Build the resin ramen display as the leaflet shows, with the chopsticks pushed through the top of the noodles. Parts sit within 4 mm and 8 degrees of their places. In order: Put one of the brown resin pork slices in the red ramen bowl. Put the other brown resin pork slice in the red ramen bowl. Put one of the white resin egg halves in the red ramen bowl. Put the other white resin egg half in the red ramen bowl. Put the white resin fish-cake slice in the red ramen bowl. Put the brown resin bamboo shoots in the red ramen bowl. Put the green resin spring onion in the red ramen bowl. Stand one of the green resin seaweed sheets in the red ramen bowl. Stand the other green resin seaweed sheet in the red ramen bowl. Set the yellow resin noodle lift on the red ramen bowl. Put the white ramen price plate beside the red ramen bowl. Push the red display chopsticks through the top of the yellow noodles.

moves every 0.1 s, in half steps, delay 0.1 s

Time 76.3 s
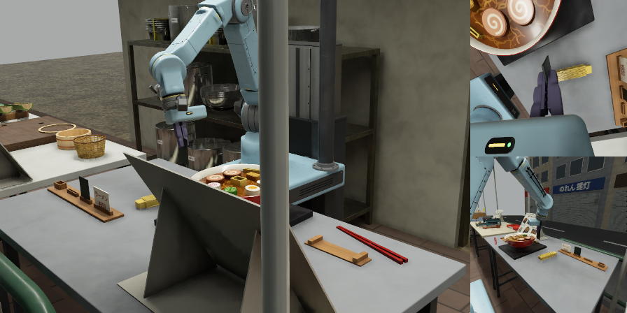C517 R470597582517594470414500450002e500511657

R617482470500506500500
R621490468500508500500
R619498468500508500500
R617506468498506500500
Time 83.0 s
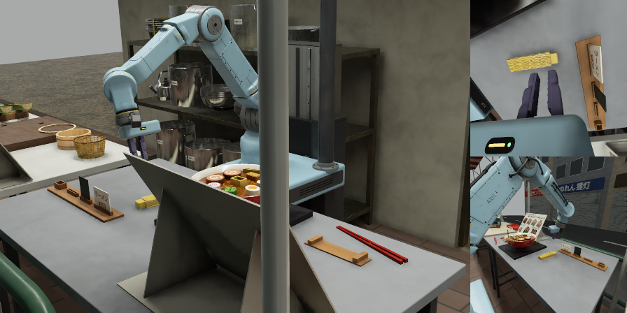C517 R426608585521594473421501439014e469528647

R387520522500494502500
R389518522500494500500
R397518520500494500500
R414516515498494500500
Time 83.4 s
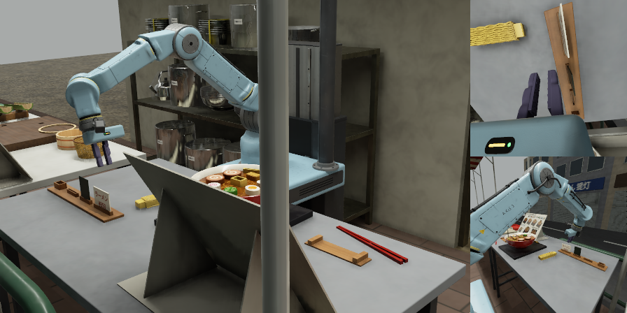C517 R402612590523594474424501435014e453542646

R436510510498496502500
R456508508500498502500
R480502505
hold
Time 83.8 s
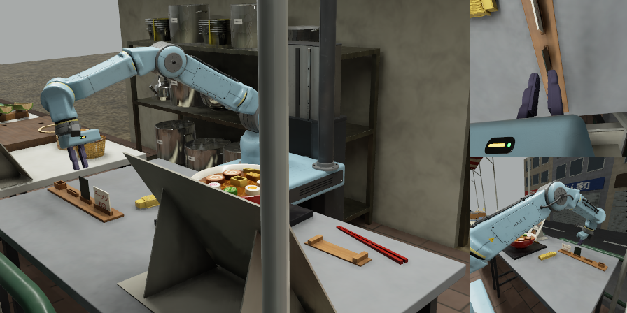C517 R389614592523594475426500433014e446551646

hold
R500500498
hold
hold
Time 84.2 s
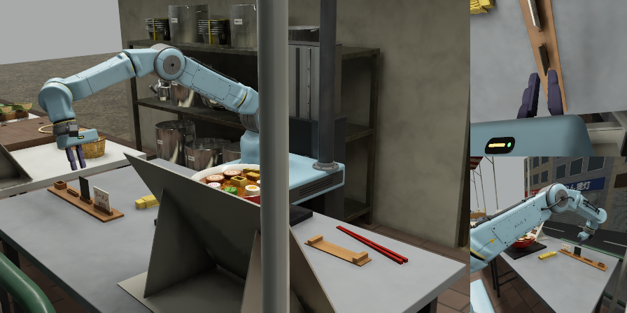C517 R389614592523594475426500433014e445551646

R508516500500500500497
R514532500
R514536496
R512534492
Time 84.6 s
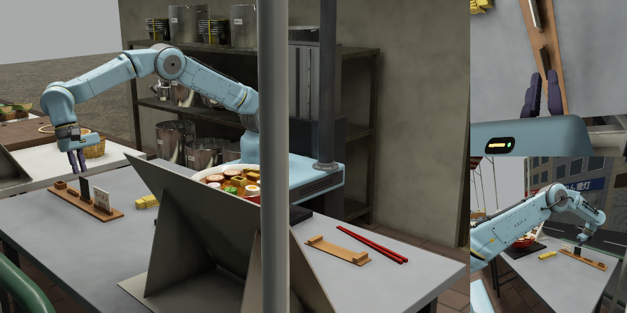C517 R390619592523594475426500433011e446551646

R510534492
R506530494
R504516496
hold
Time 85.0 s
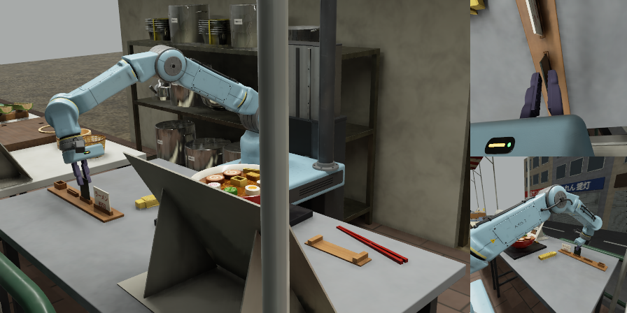C517 R392626590523594475426500433011e446552644

hold
hold
R500500502500500500489
R502500502
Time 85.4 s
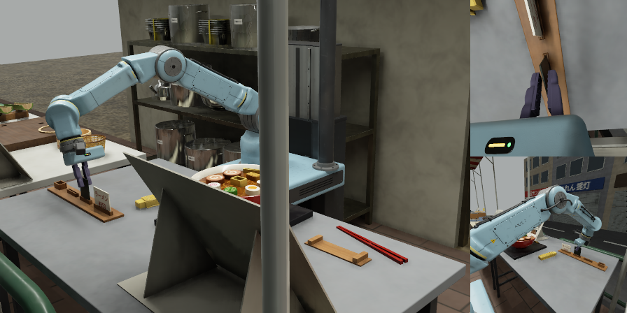C517 R393626590523594475426500433010e446552644

R502500502
R502500502
hold
hold
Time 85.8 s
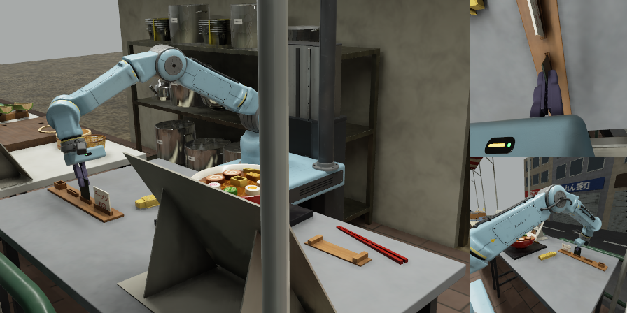C517 R393626591523594475426500433002e447551644

R500498500
R500496500
R500494500
R500492500
R500486500
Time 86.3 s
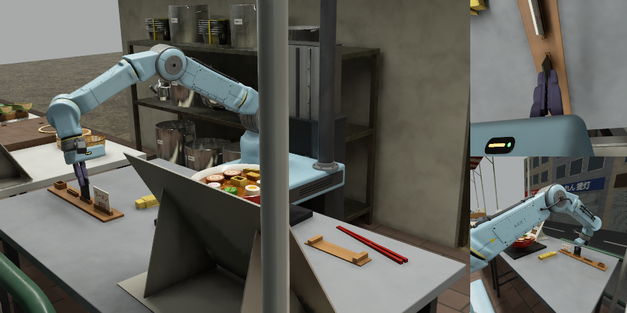C517 R393625591523594475426500433002e447551645

R502478500
R510468500
R524462497500498500500
R560462494500494500500
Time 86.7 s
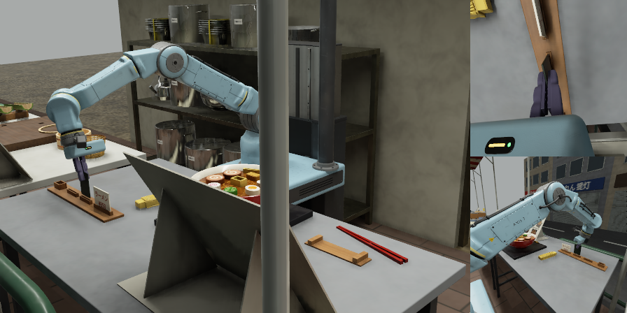C517 R394619591522594474426500433002e449547645

R594466491500490500500
R610466490500488500500
R616466490502488498500
R620464490502488498500
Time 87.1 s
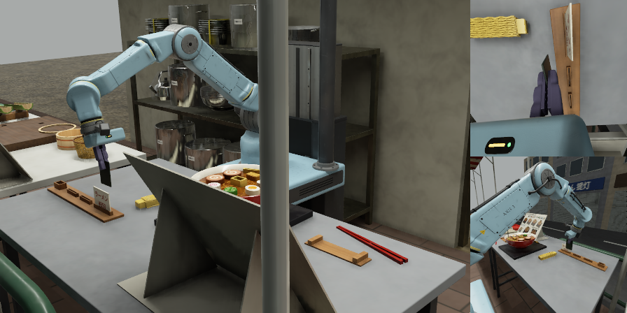C517 R415612589524594476431499428002e464532647

R620464490500488500500
R618464490500488500500
R616464490502488500500
R616466488500488500500
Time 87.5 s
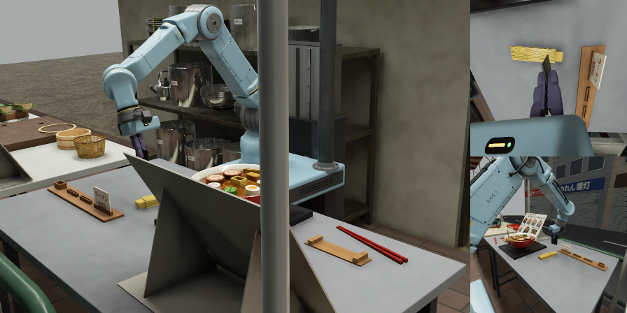C517 R441604587526594479438499422002e480520651

R620466490500488500500
R622466490500488498500
R622468488500488498500
R620478490500488500500
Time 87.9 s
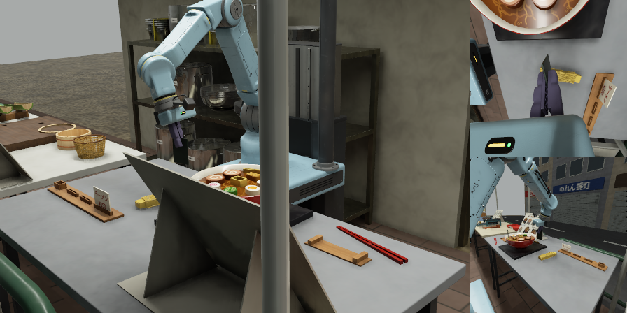C517 R468597584528594481445499417002e494513656

R622488490500488500500
R622498490500488500500
R618506488500488498500
R600512490500490498500
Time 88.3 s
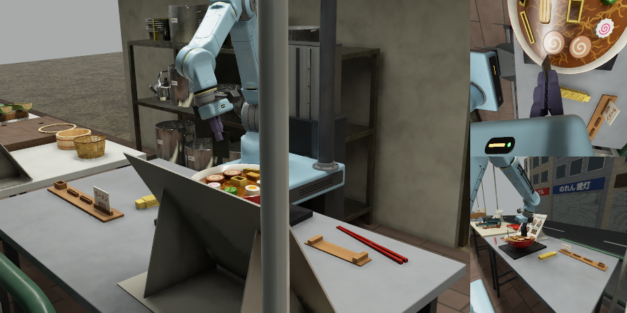C517 R494595582529594484453499412002e504510659

R576514493500492500500
R544514496
R518516499
R504514500
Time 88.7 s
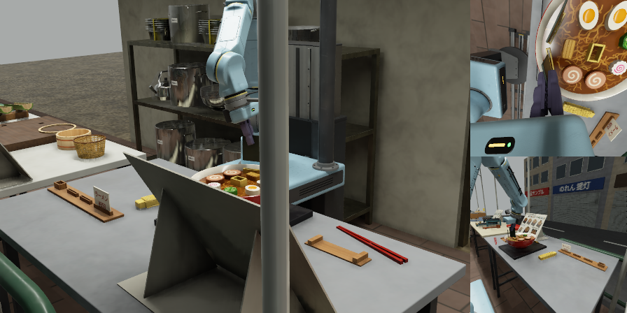C517 R508598581530594485457499410002e507510658

R500510500
R500508500
R498506500
hold
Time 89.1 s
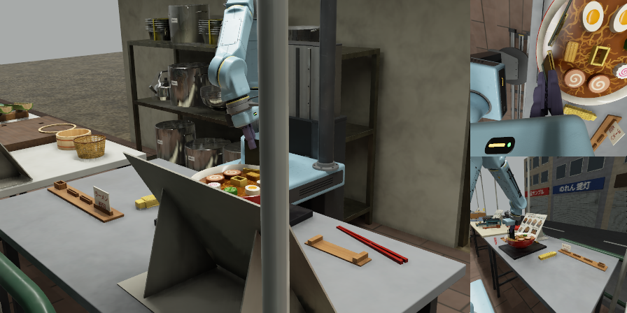C517 R508600581530594485457499410002e506510657

R500500500
hold
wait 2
R502502498504500508500
R504504494509500516500
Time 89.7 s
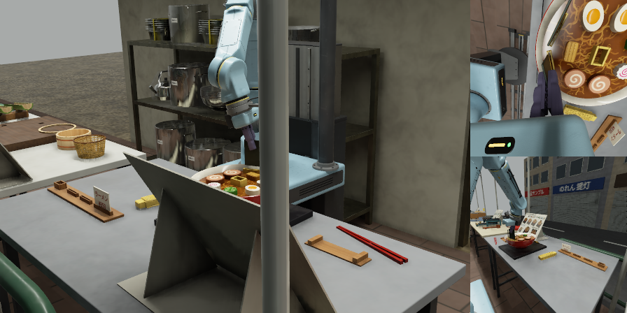C517 R508600581530594485457500410002e507511656

R506504494511500518500
R504504496509500516500
R506506498507500516500
R506506496504500512500
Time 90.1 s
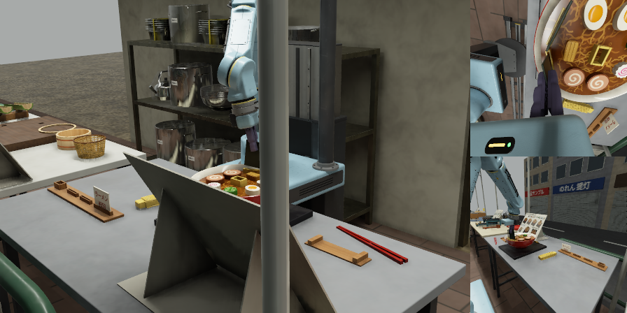C517 R509601580518598492457500410002e510511654

R506506496
R504508498500500498500
R502506500500500496500
R500506500496500492500
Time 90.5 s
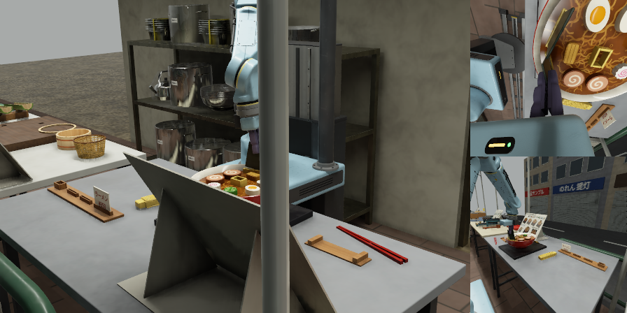C517 R510603579515599493457500410002e511512652

R498506502494500488500
R496506502494500486500
R496506502494500486500
R496506502494500488500
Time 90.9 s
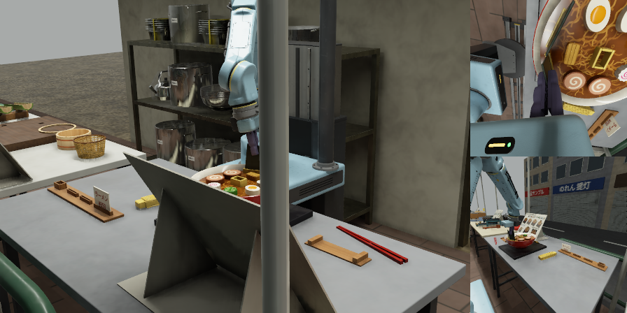C517 R509604580523597489457500410002e507512653

R496506502496500490500
R496508502496500490500
R496508502496500490500
hold
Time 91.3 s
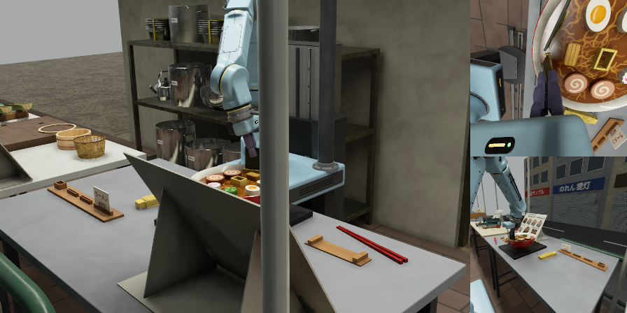C517 R508605580531594485457500410002e505512654

hold
R500502500500500500540
R500500500500500500540
R498500500500500500540
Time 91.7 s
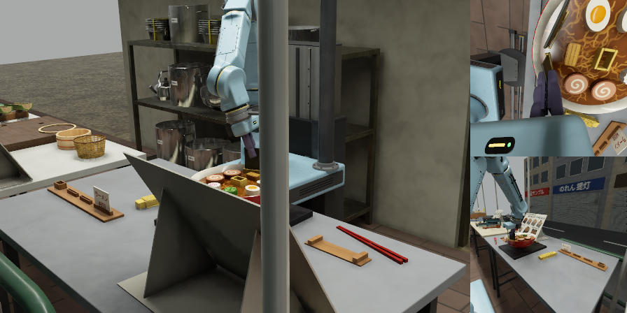C517 R508605580532594485457500410008e505512654

R498500498500500500534
hold
R500498498
R500490498
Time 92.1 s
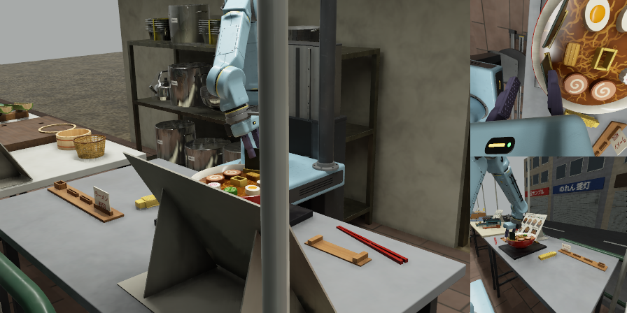C517 R508606580532594485457500410048e504512654

R500480500
R500468500
R498460500
R486456504498494506500
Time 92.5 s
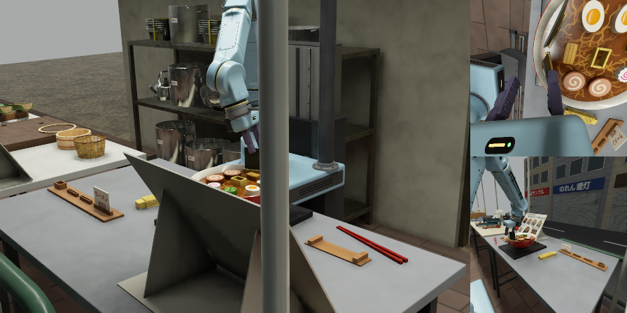C517 R508600580532594485457500410048e505511657

R472458509494486512500
R449474516491472522500
R425492521489460534500
R415526525493454540500
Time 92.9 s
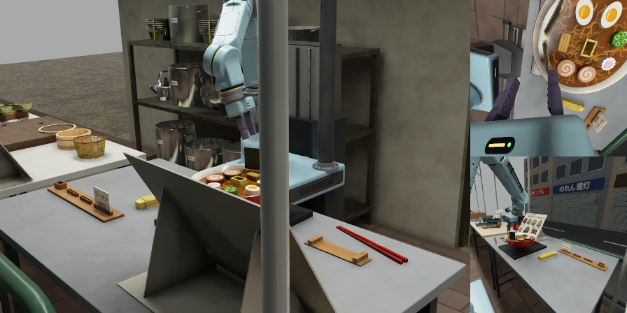C517 R499593582522596484472490404048e506508662

R417558525497452540500
R417576525499452540500
R419580525501454540500
R421582525501454540500
